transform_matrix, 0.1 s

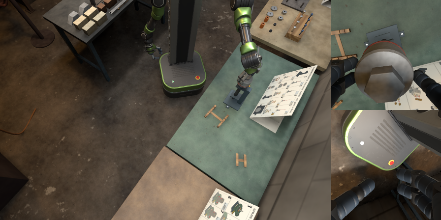R 100 -253 645, -4 54 -84, -72 57 40, 29, tips 0 -24 145, 12 23 147, -12 23 146. L 668 212 1020, 1 2 -100, -40 92 2, 73, tips 0 45 145, 12 -45 147, -12 -45 146. Base. Camera 1236 -357 2042, -40 5 -92, 16 99 -2
right matrix: -0.691 -0.722 -0.042 0.100 -0.625 0.566 0.537 -0.253 -0.364 0.397 -0.843 0.645; gripper: 0.029; thumb: 0.000 -0.024 0.145; index: 0.012 0.023 0.147; middle: -0.012 0.023 0.146
left matrix: -0.918 -0.397 0.008 0.668 -0.397 0.918 0.024 0.212 -0.017 0.019 -1.000 1.020; gripper: 0.073; thumb: 0.000 0.045 0.145; index: 0.012 -0.045 0.147; middle: -0.012 -0.045 0.146
base: 0.000 0.000 0.000

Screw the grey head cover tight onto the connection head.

right matrix: -0.690 -0.722 -0.042 0.100 -0.625 0.567 0.536 -0.253 -0.364 0.396 -0.843 0.645; index: 0.012 0.023 0.146
left matrix: -0.888 -0.460 0.004 0.669 -0.460 0.888 0.008 0.210 -0.007 0.005 -1.000 1.018; gripper: 0.055; thumb: 0.000 0.032 0.144; index: 0.012 -0.035 0.147; middle: -0.012 -0.035 0.146
